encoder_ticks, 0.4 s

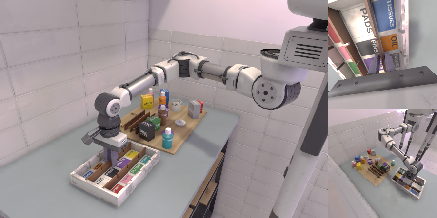R joints 15 90 -102 102 87 -78 -12, 650 288 30, 0 0 -100, 99 16 0, 16. Torso joints 658. Base. Camera 140 711 562, 52 -74 -44, -80 -60 6
2221,3069,886,3208,3038,1156,1911,16,658,0,0,2048

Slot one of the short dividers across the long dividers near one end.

2241,3103,939,3228,3079,1112,1904,16,658,0,0,2048
